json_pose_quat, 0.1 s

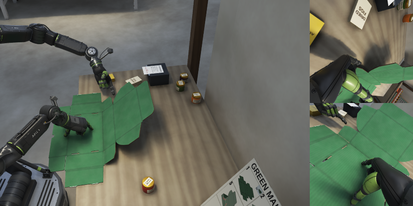R 454 46 16, -14 14 -98, 93 35 -8, 74, tips 13 -15 121, 23 108 124, 5 40 64, -9 37 59, -21 38 54. L 564 299 92, 30 -95 -1, -34 -12 93, 70, tips 15 16 122, 18 -98 126, 6 -40 64, -9 -38 58, -21 -37 55. Base. Camera 824 -826 989, -1 75 -67, 100 2 1
{"right": {"position": [0.454, 0.046, 0.016], "rotation": [0.097, -0.570, -0.816, -0.017], "gripper": 0.074, "thumb": [0.013, -0.015, 0.121], "index": [0.023, 0.108, 0.124], "middle": [0.005, 0.040, 0.064], "ring": [-0.009, 0.037, 0.059], "little": [-0.021, 0.038, 0.054]}, "left": {"position": [0.564, 0.299, 0.092], "rotation": [0.665, 0.710, -0.022, 0.232], "gripper": 0.070, "thumb": [0.015, 0.016, 0.122], "index": [0.018, -0.098, 0.126], "middle": [0.006, -0.040, 0.064], "ring": [-0.009, -0.038, 0.058], "little": [-0.021, -0.037, 0.055]}, "base": [0.000, 0.000, 0.000]}

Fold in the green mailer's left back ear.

{"right": {"position": [0.452, 0.046, 0.009], "rotation": [0.103, -0.570, -0.816, -0.004], "gripper": 0.070, "index": [0.021, 0.101, 0.126], "ring": [-0.010, 0.037, 0.059], "little": [-0.020, 0.037, 0.055]}, "left": {"position": [0.565, 0.300, 0.091], "gripper": 0.071, "thumb": [0.015, 0.016, 0.121], "index": [0.018, -0.102, 0.125], "ring": [-0.009, -0.038, 0.059], "little": [-0.020, -0.037, 0.054]}}
